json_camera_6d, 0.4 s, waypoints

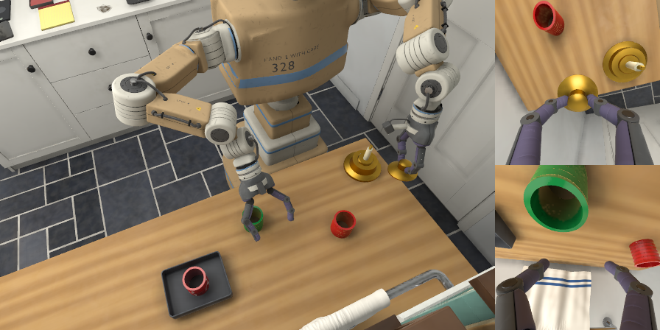R 67 157 819, 39 89 22, 86 -44 27, 87, tips 0 -52 146, 0 51 147. L 410 -4 823, 6 72 69, -7 -69 72, 24, tips 0 21 145, 0 -20 145. Base. Camera 860, -5 -56 -82
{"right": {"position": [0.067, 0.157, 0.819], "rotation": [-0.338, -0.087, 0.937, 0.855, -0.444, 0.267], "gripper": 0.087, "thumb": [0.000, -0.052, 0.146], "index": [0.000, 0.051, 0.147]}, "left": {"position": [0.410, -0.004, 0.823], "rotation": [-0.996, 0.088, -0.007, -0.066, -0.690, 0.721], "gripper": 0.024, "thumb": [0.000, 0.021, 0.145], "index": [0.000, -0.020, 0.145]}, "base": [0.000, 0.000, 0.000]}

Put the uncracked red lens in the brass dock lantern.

{"right": {"position": [0.212, 0.104, 0.869], "rotation": [-0.511, 0.038, 0.859, 0.642, -0.647, 0.411], "gripper": 0.087, "thumb": [0.000, -0.053, 0.146], "index": [0.000, 0.051, 0.147]}, "left": {"position": [0.410, -0.004, 0.823], "rotation": [-0.996, 0.087, -0.008, -0.066, -0.689, 0.722], "gripper": 0.009, "thumb": [0.000, -0.009, 0.131], "index": [0.000, 0.024, 0.117]}, "base": [0.000, 0.000, 0.000]}
